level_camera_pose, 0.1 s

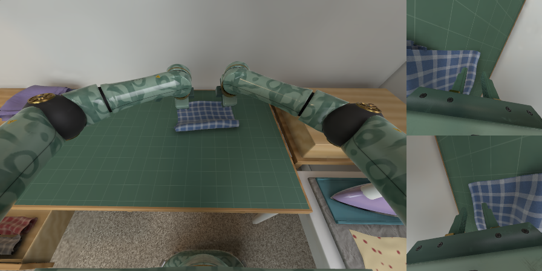R 87 415 534, -6 81 59, 8 59 -80, 35. L -85 417 522, -6 81 59, -8 -59 81, 32. Base. Head 0 52. Camera 1283, 0 78 62, 100 0 0
R522604383494581559508559420035 L479604380494581559492441581032 B500500500 E500500

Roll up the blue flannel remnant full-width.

R522602379495588548508548413035 L479602376495587548492451587037
